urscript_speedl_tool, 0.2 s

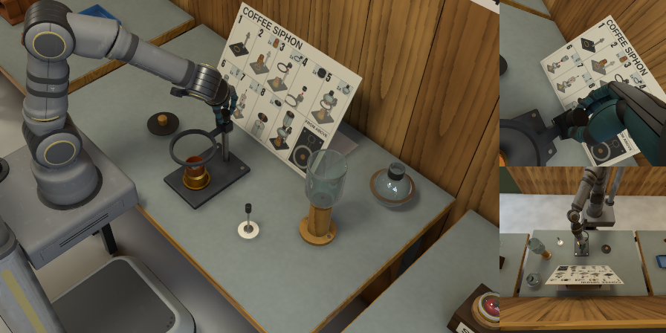R -64 998 1021, -1 100 -1, 43 1 90, 23, tips 11 21 104, 18 58 105, 3 57 105. Base. Camera 1178, 0 76 65, 100 0 0

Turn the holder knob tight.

speedl(in_tool([0.000, 0.000, 0.002, 0.00, -0.01, 1.24]), a=5)
rq_move(229)
set_thumb([-0.001, -0.040, 0.018])
set_index([-0.001, 0.026, 0.011])
set_middle([-0.001, 0.014, 0.005])
set_base([0.000, 0.000, 0.00])
